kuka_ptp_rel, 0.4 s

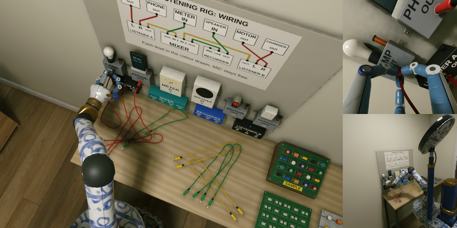R joints -15 35 28 105 43 -63 141, 675 276 238, 100 1 -6, -6 2 -100, 7, tips 0 -11 131, 11 5 131, -10 5 131. Torso joints 461. Base. Camera 199 -172 1282, 35 13 -93, 38 -92 1

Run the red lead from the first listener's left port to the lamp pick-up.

GRIP(12.0)
SET_thumb({thumb_x 0.0, thumb_y -15.4, thumb_z 9.0})
SET_index({index_x 18.6, index_y 9.4, index_z 13.1})
SET_middle({middle_x -17.9, middle_y 10.4, middle_z 13.1})
SET_base({forward -0.3, left -0.1, turn_left 0.02})
